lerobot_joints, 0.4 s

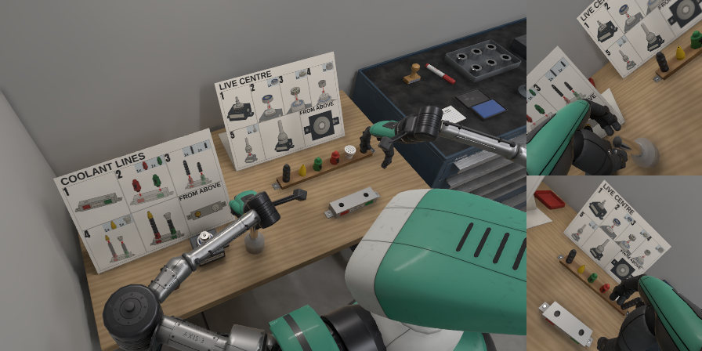R joints 103 77 -81 127 76 -76 46, 450 -242 1095, -1 0 -100, 100 10 -1, 58, tips 14 10 124, 24 83 125, 6 83 125, -10 40 66, -21 39 59. L joints 101 54 -96 128 56 -77 78, 457 121 1004, 0 0 -100, -100 1 0, 30, tips 15 -25 124, 24 -71 125, 6 -71 125, -10 -41 66, -22 -39 59. Torso joints 280. Base. Camera -101 337 1932, 57 -25 -78, -42 -91 -1
{"right_j1.pos": 102.9, "right_j2.pos": 77.1, "right_j3.pos": -81.2, "right_j4.pos": 127.2, "right_j5.pos": 75.5, "right_j6.pos": -76.2, "right_j7.pos": 46.3, "right_grip.pos": 60, "right_thumb_x.pos": 14.4, "right_thumb_y.pos": 10.3, "right_thumb_z.pos": 124.1, "right_index_x.pos": 23.7, "right_index_y.pos": 82.7, "right_index_z.pos": 125.1, "right_middle_x.pos": 6.3, "right_middle_y.pos": 83.3, "right_middle_z.pos": 124.9, "right_ring_x.pos": -9.9, "right_ring_y.pos": 40.2, "right_ring_z.pos": 65.7, "right_little_x.pos": -21.4, "right_little_y.pos": 38.7, "right_little_z.pos": 59.3, "left_j1.pos": 101.0, "left_j2.pos": 54.4, "left_j3.pos": -96.3, "left_j4.pos": 127.6, "left_j5.pos": 55.7, "left_j6.pos": -77.0, "left_j7.pos": 78.0, "left_grip.pos": 32, "left_thumb_x.pos": 15.1, "left_thumb_y.pos": -25.3, "left_thumb_z.pos": 123.9, "left_index_x.pos": 23.6, "left_index_y.pos": -70.5, "left_index_z.pos": 124.9, "left_middle_x.pos": 6.4, "left_middle_y.pos": -70.7, "left_middle_z.pos": 124.6, "left_ring_x.pos": -10.2, "left_ring_y.pos": -40.6, "left_ring_z.pos": 65.5, "left_little_x.pos": -21.7, "left_little_y.pos": -39.3, "left_little_z.pos": 59.2, "t1.pos": 279.6, "forward.pos": 0.0, "left.pos": 0.0, "turn_left.pos": 0.0}

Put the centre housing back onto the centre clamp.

{"right_j1.pos": 103.0, "right_j2.pos": 77.0, "right_j3.pos": -81.1, "right_j4.pos": 127.2, "right_j5.pos": 75.6, "right_j6.pos": -76.3, "right_j7.pos": 46.3, "right_grip.pos": 60, "right_thumb_x.pos": 14.5, "right_thumb_y.pos": 10.3, "right_thumb_z.pos": 124.2, "right_index_x.pos": 23.7, "right_index_y.pos": 83.1, "right_index_z.pos": 125.1, "right_middle_x.pos": 6.3, "right_middle_y.pos": 83.3, "right_middle_z.pos": 124.8, "right_ring_x.pos": -9.9, "right_ring_y.pos": 40.1, "right_ring_z.pos": 65.3, "right_little_x.pos": -21.1, "right_little_y.pos": 38.7, "right_little_z.pos": 59.3, "left_j1.pos": 99.0, "left_j2.pos": 54.0, "left_j3.pos": -99.8, "left_j4.pos": 127.5, "left_j5.pos": 50.9, "left_j6.pos": -74.4, "left_j7.pos": 80.5, "left_grip.pos": 35, "left_thumb_x.pos": 15.2, "left_thumb_y.pos": -22.2, "left_thumb_z.pos": 123.9, "left_index_x.pos": 23.6, "left_index_y.pos": -70.8, "left_index_z.pos": 125.1, "left_middle_x.pos": 6.1, "left_middle_y.pos": -71.4, "left_middle_z.pos": 125.8, "left_ring_x.pos": -10.2, "left_ring_y.pos": -40.6, "left_ring_z.pos": 65.4, "left_little_x.pos": -21.5, "left_little_y.pos": -39.4, "left_little_z.pos": 59.3, "t1.pos": 278.8, "forward.pos": 0.0, "left.pos": 0.0, "turn_left.pos": 0.0}
